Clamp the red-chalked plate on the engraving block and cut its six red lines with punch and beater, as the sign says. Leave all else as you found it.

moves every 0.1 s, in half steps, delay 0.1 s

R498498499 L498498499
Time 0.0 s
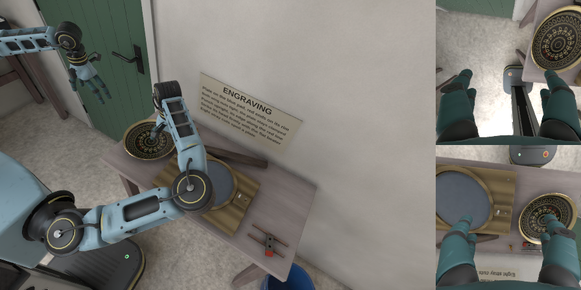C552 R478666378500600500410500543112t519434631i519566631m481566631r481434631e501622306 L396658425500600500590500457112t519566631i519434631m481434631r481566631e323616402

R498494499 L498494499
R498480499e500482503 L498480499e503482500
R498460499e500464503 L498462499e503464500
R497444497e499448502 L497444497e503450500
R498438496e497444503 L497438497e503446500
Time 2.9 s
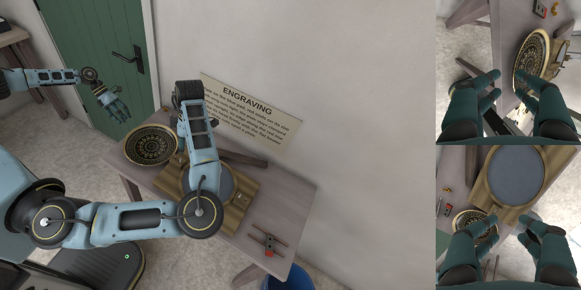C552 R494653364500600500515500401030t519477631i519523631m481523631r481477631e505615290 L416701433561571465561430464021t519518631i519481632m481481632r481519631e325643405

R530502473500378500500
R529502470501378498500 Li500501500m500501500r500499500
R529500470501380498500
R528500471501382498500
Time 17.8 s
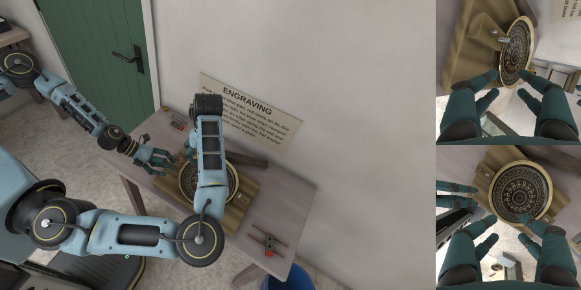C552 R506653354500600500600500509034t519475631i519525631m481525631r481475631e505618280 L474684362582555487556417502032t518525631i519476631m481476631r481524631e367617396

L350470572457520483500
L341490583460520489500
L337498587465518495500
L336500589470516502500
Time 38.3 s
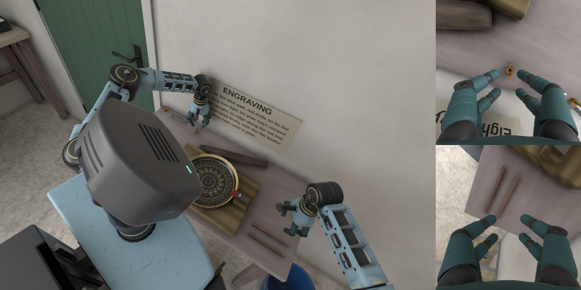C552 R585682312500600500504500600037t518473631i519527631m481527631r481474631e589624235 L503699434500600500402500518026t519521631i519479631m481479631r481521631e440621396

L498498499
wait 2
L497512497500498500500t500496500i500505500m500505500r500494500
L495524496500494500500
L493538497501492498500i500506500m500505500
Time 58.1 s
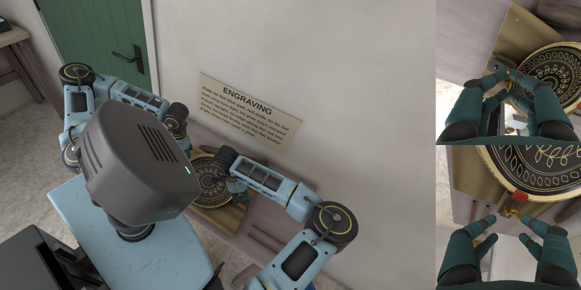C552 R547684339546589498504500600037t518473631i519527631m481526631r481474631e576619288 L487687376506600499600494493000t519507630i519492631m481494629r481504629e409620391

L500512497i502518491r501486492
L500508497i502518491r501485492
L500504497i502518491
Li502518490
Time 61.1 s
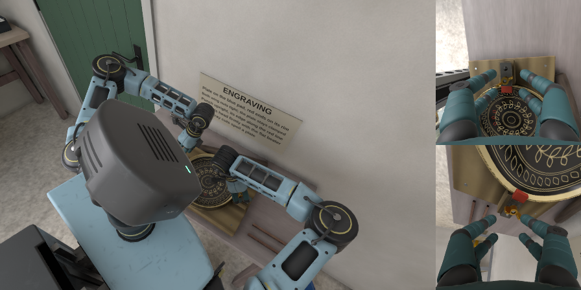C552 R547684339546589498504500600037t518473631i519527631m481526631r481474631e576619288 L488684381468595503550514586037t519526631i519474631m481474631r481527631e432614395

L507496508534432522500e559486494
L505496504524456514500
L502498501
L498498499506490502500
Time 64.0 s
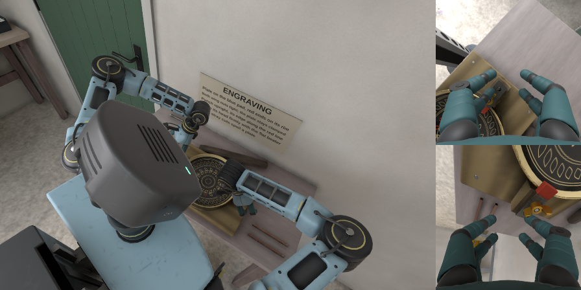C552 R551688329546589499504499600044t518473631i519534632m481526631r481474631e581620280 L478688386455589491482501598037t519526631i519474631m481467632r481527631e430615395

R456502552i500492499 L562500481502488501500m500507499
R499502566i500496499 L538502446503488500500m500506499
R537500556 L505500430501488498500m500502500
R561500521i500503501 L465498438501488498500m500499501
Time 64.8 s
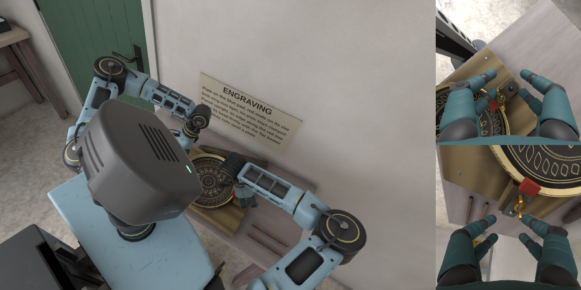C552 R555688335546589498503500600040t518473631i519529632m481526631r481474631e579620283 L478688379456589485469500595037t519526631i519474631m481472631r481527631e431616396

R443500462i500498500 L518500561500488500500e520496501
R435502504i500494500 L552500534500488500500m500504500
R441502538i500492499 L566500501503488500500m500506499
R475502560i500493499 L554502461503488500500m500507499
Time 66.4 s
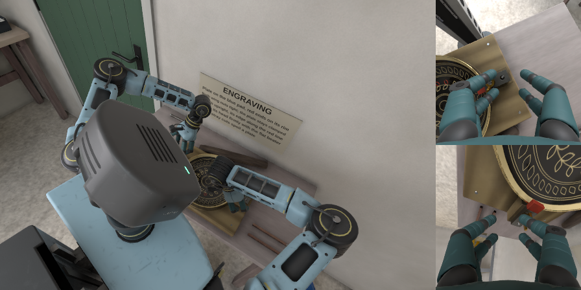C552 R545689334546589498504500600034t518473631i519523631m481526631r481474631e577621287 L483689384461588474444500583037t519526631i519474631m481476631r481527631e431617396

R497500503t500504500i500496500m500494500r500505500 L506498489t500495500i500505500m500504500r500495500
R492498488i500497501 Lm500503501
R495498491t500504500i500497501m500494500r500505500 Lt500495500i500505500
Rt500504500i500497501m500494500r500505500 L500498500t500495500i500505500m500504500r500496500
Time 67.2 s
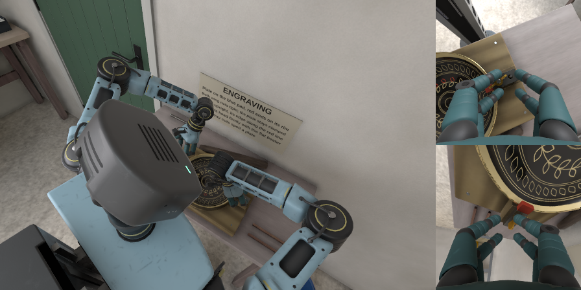C552 R545689337546589498504500600018t518481631i519515631m481516631r481482631e575621289 L485689382462588473442500581018t519517631i519482631m481485631r481519631e433616396

Rt500504500i500495500m500495500r500505500 Lt500495500i500505500m500504500r500496500
Rt500504500m500496500r500505500 L501500496t500495500i500505500m500504500r500496500
R501500508t500504500r500505500 L506500487i500505500r500496500
R502500520t500504500 L512500479r500496500
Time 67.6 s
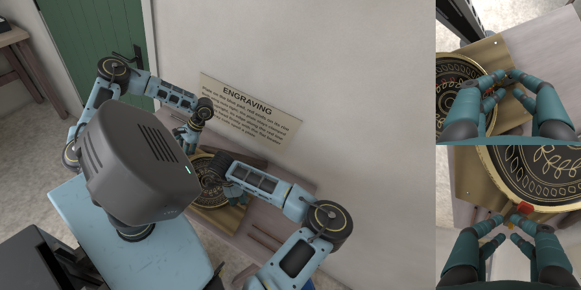C552 R545689337546589498504500600008t518486631i519510631m481510631r481488631e575621289 L485689382462588473442500581006t519511631i519488631m481489631r481514631e434616396

R502500520t500501500i500499500m500498499r500501500 L513498477i500502500r500496500
R502500514500498503500t500504499i500492497m500492497r500507497 L509500482503498497500t500497499i500504499m500504499r500496499
R504502508501486524500t500502500i500499500m500500499r500501500 L501504486515484481500t499500500i500501500m500501500r500498500
R509508505500470548500t500504499i500494498m500495498r500506498 L494508488531470461500i500499500
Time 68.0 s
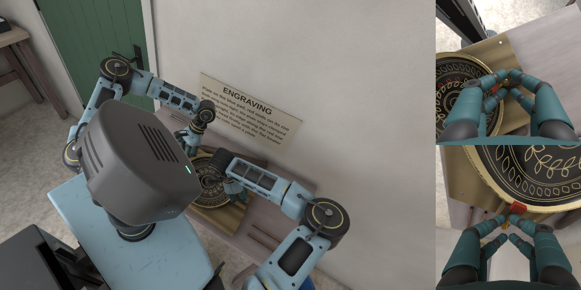C552 R545689340545589498503501600001t518490630i519507630m481507630r481492630e574621290 L487689379463589474441500581001t519508631i519492631m481491630r481510630e435616396

R513510500500472570500t500500501i500504501m500503501r500498501 L490512487544472445500m500499501
R514512498500484577500i500503501 L491512485548484441500i500499500
R511510499502512558500 L496510489535512454500t500502501
R507506501502542532500 L499504494518542471500
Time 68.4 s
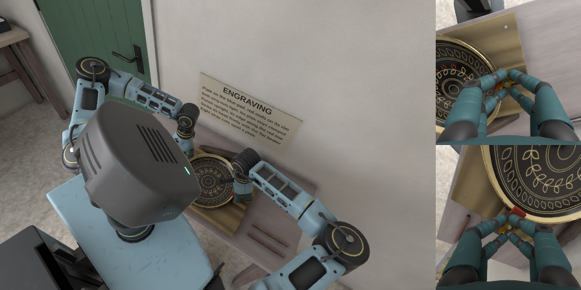C552 R546691341510600500490501600002t518490631i519508631m481508631r481491631e582625279 L486692378492600494431499573002t518509631i519490631m481491631r481510631e420616394

R503502500502582514500 L500500497506582487500
R500500500502614504500 L500500497501614496500m500499500e498494499
R498500499500636500500 L500500497500636500500
R500500497500646500500i500501500 L501500498500646500500
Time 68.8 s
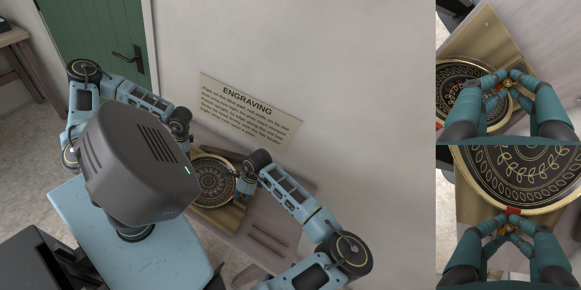C552 R546692341500600500537500593002t518490631i519508631m481509631r481491631e584628275 L487692377500600500473501596003t519509631i519490631m481491631r481510631e414618392

R500500497500650500500 L500500497500650500500
R500500497500650500500i500502501 L498498499500650500500e504498501
R500500497500650500500 L500498497500650500500m500498500
R500500497500652500500 L500498497500650500500
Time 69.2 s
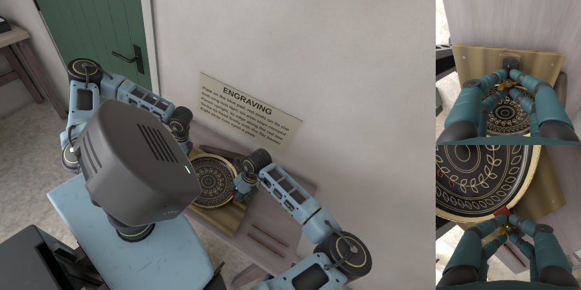C552 R546692341500600500594500533002t518490631i519508631m481509631r481491631e584629275 L487692378500600499554501584003t519510631i519490631m481491631r481510631e414617393

R500500497501652498500i500503501 L498498499501652498500
R500500497501652498500 L498498499500652497500m500498501e501498498
R500500497500650500500 L498500499500652500500
R500500497500650500500i500504501 L498498499500650500500
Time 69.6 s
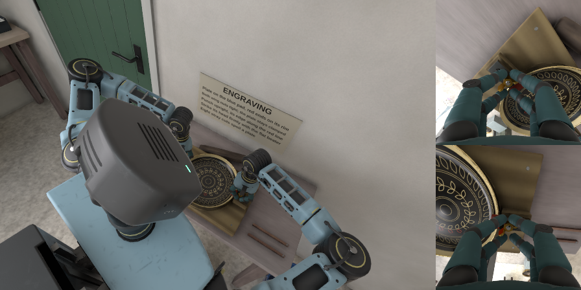C552 R546692341500600500586500449002t518490631i519508631m481509631r481491631e584630275 L487692377500600499599500513003t519510631i519490631m481492630r481510631e414617393

R500498497500638500500 L498498499500638500500
R500498497500622500500 L498498499498622499500m500496501e500496500
R500498497500598500500i500506502 L500498500501598498500m500495502
R500498497500576500500 L500498500501576498500m500494502
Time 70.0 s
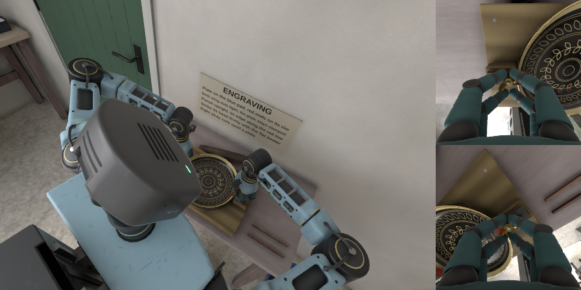C552 R546692341500600500528500404001t518490631i519507630m481509631r481492631e584631274 L487692377500600499581500441002t520508631i519490631m481494630r481510631e415617393

R498498496500550500500i500507502 L500498500500548500500
Rr500498501 L502498501500526500500t498503501m500492503
Ri500508502 Lm500491503
Lt497504501
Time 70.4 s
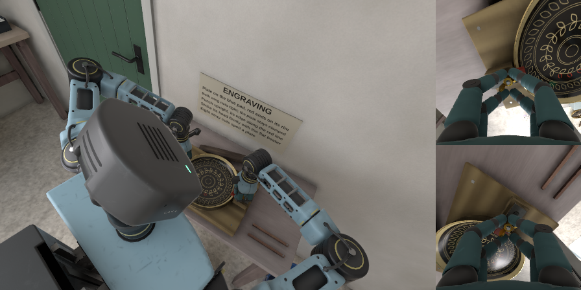C552 R547692341500600500503500400001t518490631i519507630m481509631r481492631e584632274 L486692377500600499564500423001t521508631i519490631m481494630r481510631e414617393

Ri500509503r500497501 Lt496504501m500490503
Ri500510503 Lm500489503
R500498497498520499500 L502498501500518500500t496505501m500488503
R500498497498550499500i500511503 L500498500500544500500t495505501
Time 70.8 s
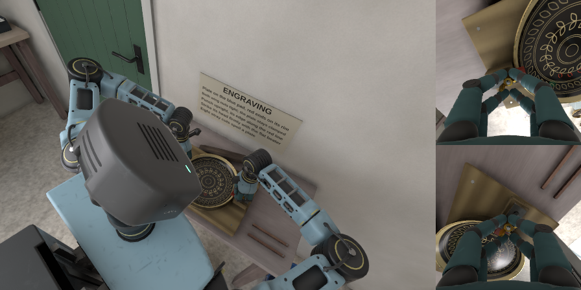C552 R547692341500600500502500400001t518490631i519507630m481509631r481492631e584632274 L486692377500600499563500422001t521508630i519490631m481494630r481510631e414617393

R500498497500578500500r500496501 L500498500501570498500m500487504
R500498497500596500500i500511503 L500498500501584498500t495505502m500486504
R500498497500604500500i500512503 L501498498500590500500t495505502m500485504
R500498497500608500500r500495502 L501498498500594500500m500484505e504494501
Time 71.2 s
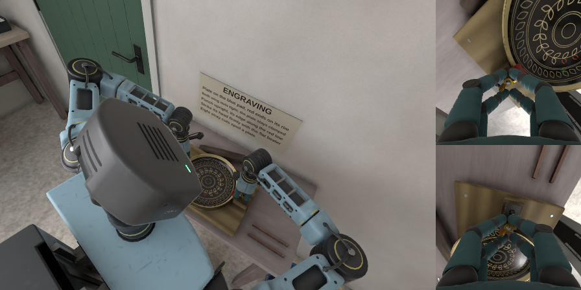C552 R547692341500600500464500407001t518490631i519507630m481509631r481492630e584632274 L486692377500600500533500406001t520508630i519490631m481494630r481510631e414617393

R500498497500594500500i500513504r500494502 L501498498500594500500t494506502
R500498497500566500500r500493502 L501498498500596500500t494507502m500483505
Ri500514504 L501500498500584500500m500482505
Rr500492502 L501500498500558500500t493508502m500481505
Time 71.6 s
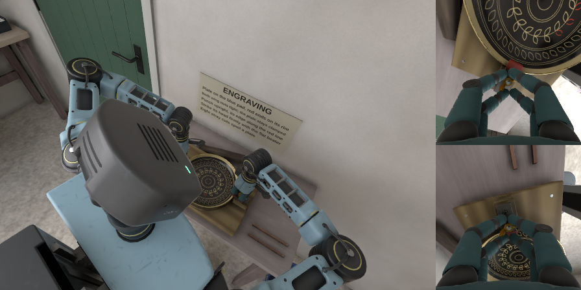C552 R547692341500600500429500430001t518490631i519507630m481509631r481493630e584634274 L486692377500600499485499401000t521507630i519490631m481494630r481510631e414617392

Ri500515504 Lt492509502m500480505
Rr500491503 L501500498500520500500t491510502m500479505
Ri500516504 Lm500478505
Rr500490503 Lt491511502m500477505
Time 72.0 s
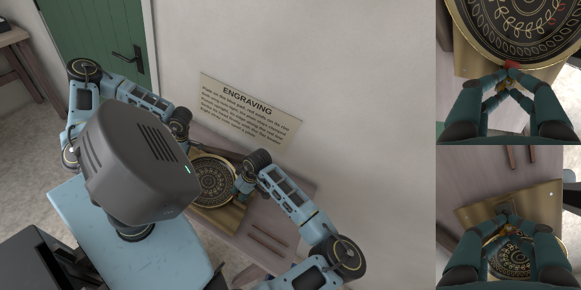C552 R547692341500600500428500431001t518490631i519507630m481509631r481493630e584634274 L486692377500600499471499404000t522507630i519490631m481495630r481510631e414617392

Ri500517504r500489503 Lt490511502
R500498497500510500500 L503498497501510498500t490512502m500475505
R500498497500498500500r500488503 L503498497501498498500
R500496497500484500500i500518504 L503494497500484500500t490512502m500474505
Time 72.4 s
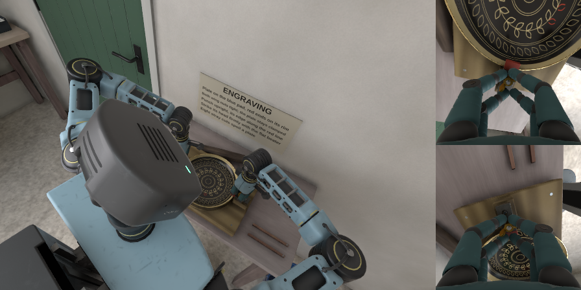C552 R547692341500600500428500430001t518490631i519507630m481509631r481493630e584634274 L486692377500600499472499404001t521507630i519490631m481495630r481510631e414617392

R498480496500474500500r500487503 L501478498500476500500t490512503m500473506
R498462496500470500500i500518504e503474500 L500462497500474500500t490512502m500473505
R498462496500478500500i500513503e503446503 L500458497500482500500t491511502m500473505
Ri500500501e499420507 Lm500474504e497490497
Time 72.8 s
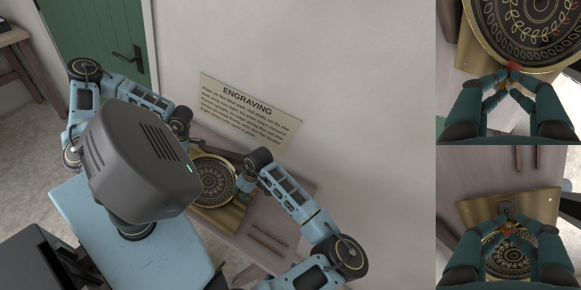C552 R547689341500600500440500420016t518490631i519522634m481509631r481484633e584632274 L487690377500600499489499401005t516511631i519490631m481490631r481510631e414617392

R498490499500494500500i500488498r500505499e494404508 Lt498505501m500488502
Ri500486497r500509498e486398512 Lt506490497i500507497m500519495r500493497
Ri500488497e478396511 L500498500t508491498i500500501m500516496r500499500
R501498498e469398516 Lt506493499i500499501m500515497
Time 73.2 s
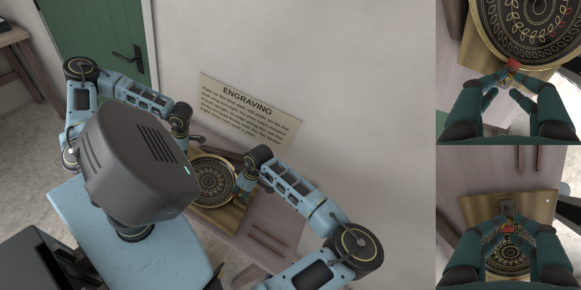C552 R546687341500600500443500418008t518490631i519514633m481509631r481486632e583618276 L486687377500600499491499400004t514513632i519493630m481479633r481507630e413616392

R516486487t500488500i500509499m500513500r500491499e475410496 L514494501502484501500t503513500i500483501m500493499r500517501
R538464472500502500500t500477500i500522499m500524500r500478500e495436465 L538486510502454501500t501523500i500475500m500481500r500526501
R539458467507494508500r500479500e515470440 L566484520502422501500
R516472477517478524500 L590488526501396498500
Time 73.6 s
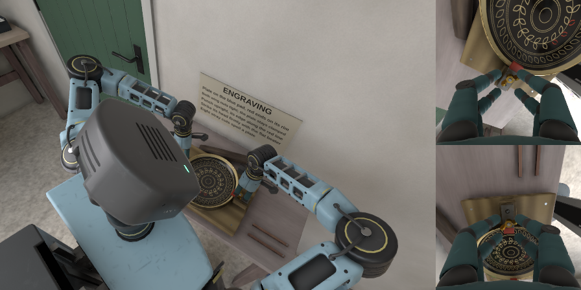C552 R550684339500600500443500418031t518475632i519523632m481523631r481477632e580603275 L490686379499600499505499400033t519526631i519477631m481476632r481523631e416614393

R474488500531460538500 L603494529501382498500e601476509
R433496526545448549500 L607496533501374498500r500502500e604480504
R410490545560444553500 L609498534501372498500e607484499
R398482556573446556500 L609498534501370498500e606490493
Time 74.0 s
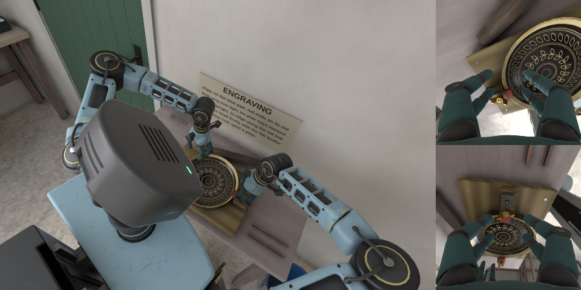C552 R544681340477596515462505408049t518467631i519532631m481533631r481467631e585606265 L507685384499600499566500425049t519533631i519468631m481467631r481533631e431610395

R405470564584456552500 L609498534503370500500
R416458569593468547500 L609498534503370500500
R444446573599484539500 L606502531503370500500
R475436575606500531500 L600506529503370500500
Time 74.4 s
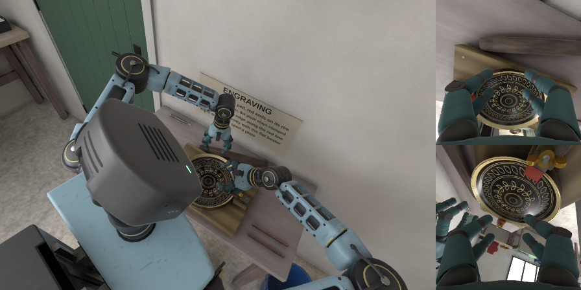C552 R528676352444570544480540411049t518467631i519533631m481533631r481467631e589620259 L525685391499600499599501489050t519533631i519467631m481467631r481533631e449609393

R515436574605520520500 L588514527504370498500
R554440570599540508500 L578522524503372497500
R588452560589556495500e498534470 L568536521503372497500e575526468
R619466547578570483500e502492488 L555552518501374498500
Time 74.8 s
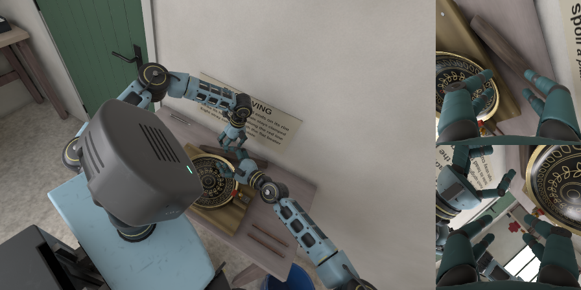C552 R531665365445528579466579449049t518467631i519533631m481533631r481467631e589637252 L540687395499600499580501559050t519533631i519467631m481467631r481533631e464612389

R647484528563582473500e505476494 L540558514503388500500
R669506507544592464500 L524554509503412500500
R679528482527598457500 L510540503503442500500
R679544459509600453500 L502522501501470498500
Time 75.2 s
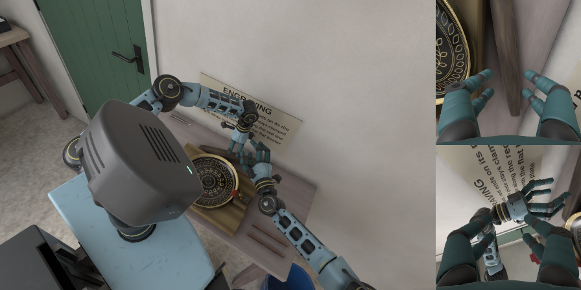C552 R556662371488501599467594495049t518467631i519533631m481533631r481467631e589635250 L546697398499600499532501595050t519533631i519467631m481467631r481533631e474617384

R663552444497594456500e499510502
R637554438486582463500e497514503 L497502500
R606548442483566471500e498512506
R577538449482550478500
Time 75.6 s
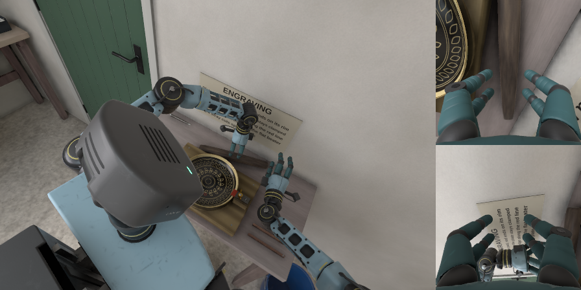C552 R583670363537498593491599506049t518467631i519533631m481533631r481467631e589636249 L547699398500600499524501597050t519533631i519467631m481467631r481533631e475619384

R549524462487534484500 L498498499
R525512479493520492500
hold
hold
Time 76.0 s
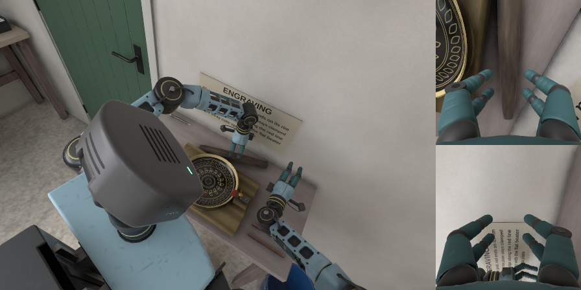C552 R592674357554500584500600500049t518467631i519533631m481533631r481467631e589638248 L547699398500600500524501597050t519533631i519467631m481467631r481533631e475619384

hold
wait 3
R494498501 L494500501
hold
hold
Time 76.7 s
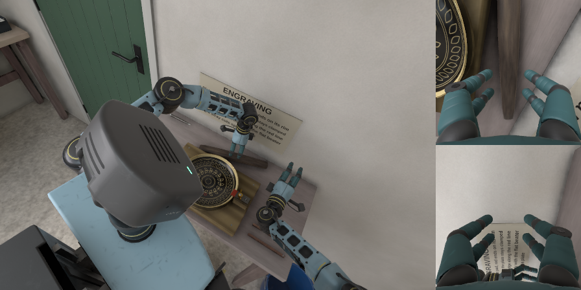C552 R592674357555500584500600500049t518467631i519533631m481533631r481467631e589638249 L547699398500600500524501597050t519533631i519467631m481467631r481533631e475619384

hold
L497498497
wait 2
L497512500
L497526500
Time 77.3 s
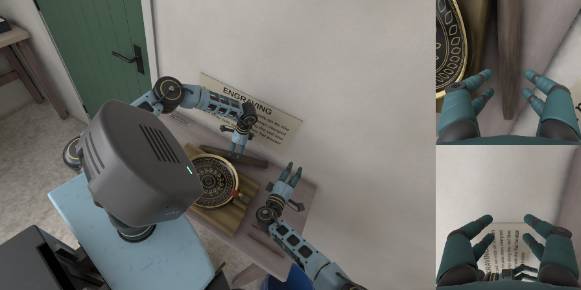C552 R592674357555500584500600500049t518467631i519533631m481533631r481467631e589638249 L546699398500600500524501597050t519533631i519467631m481467631r481533631e475619384

L496544502
L496552502501498498500
L494552501
L496546499
